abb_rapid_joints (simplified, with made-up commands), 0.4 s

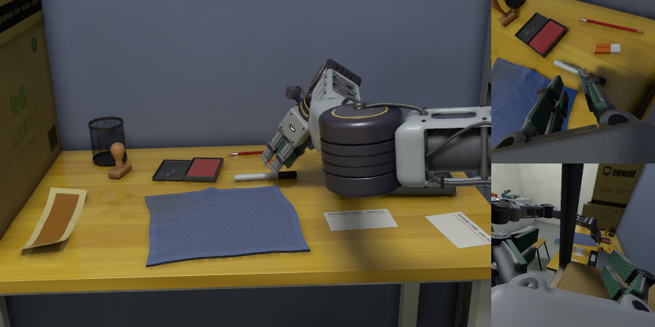R joints 66 38 -47 100 -44 65 -42, 515 20 365, -24 96 -17, 96 21 -17, 112. L joints 59 79 -63 88 -128 64 61, 634 675 72, 44 43 -79, 71 -71 2, 30. Torso joints 195. Camera -630 744 580, 92 0 -38, -1 -100 -3
T_ROB_R: MoveAbsJ [66.1,38.1,-47.5,99.6,-44.3,64.6,-41.7], v10, fine, tool0;
T_ROB_R: g_MoveTo 111.9;
T_ROB_L: MoveAbsJ [59.2,79.3,-62.9,88.1,-127.8,64.3,61.4], v10, fine, tool0;
T_ROB_L: g_MoveTo 30.1;
Set_torso [194.9];

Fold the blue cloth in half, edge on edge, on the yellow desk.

T_ROB_L: MoveAbsJ [56.1,78.3,-64.2,85.3,-129.6,57.5,60.8], v100, fine, tool0;
